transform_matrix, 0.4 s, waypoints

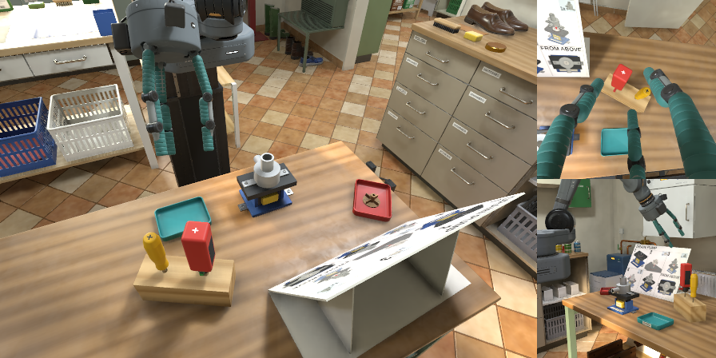R 617 -147 345, 60 -16 -78, 52 -66 54, 70. Base. Camera 1006 -186 637, -64 32 -70, 43 90 2
matrix: 0.602 0.522 0.603 0.617 0.733 -0.662 -0.159 -0.147 0.316 0.538 -0.782 0.345; gripper: 0.070
base: 0.000 0.000 0.000

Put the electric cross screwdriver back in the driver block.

done
